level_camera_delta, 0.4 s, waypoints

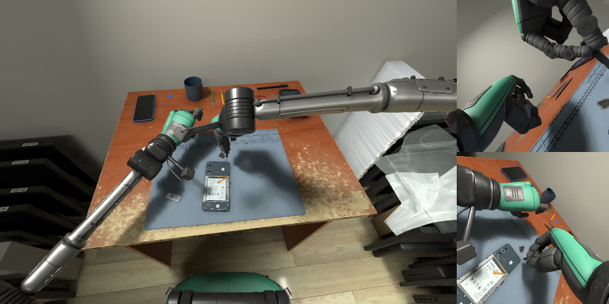R -10 412 325, 9 99 -5, -32 7 95, 0, tips 13 38 125, 21 48 122, 4 54 122, -9 33 67, -19 34 62. L -97 434 442, 26 63 73, -38 76 -52, 10, tips 17 -29 107, 18 -65 108, 6 -43 74, -10 -40 66, -21 -40 60. Base. Head 0 44. Camera 1257, 0 80 60, 100 0 0

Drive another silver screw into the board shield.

R500501502500535499501t498508497i500499500m501495498r500500500l501500500 L500500500500500500499t500500500i500501500m500500500r500500499l500500500 B500500500 E500500
